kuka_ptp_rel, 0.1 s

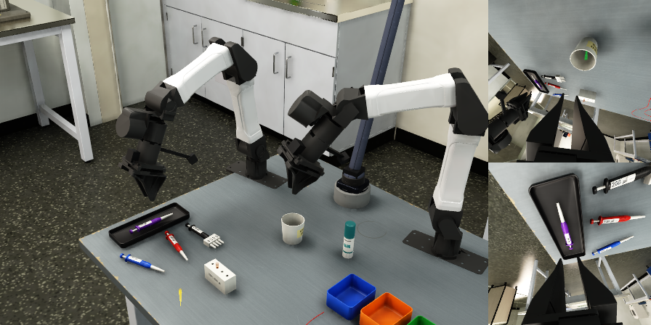R joints -7 10 100 44 90 4, 440 -342 957, 43 -5 -90, 18 98 3, 26. L joints 58 -3 104 42 97 31, 260 -16 1018, 42 -42 -80, 46 86 -21, 20. Camera 1185 632 1713, -66 -57 -49, -65 76 -2

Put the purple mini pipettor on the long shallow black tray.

END
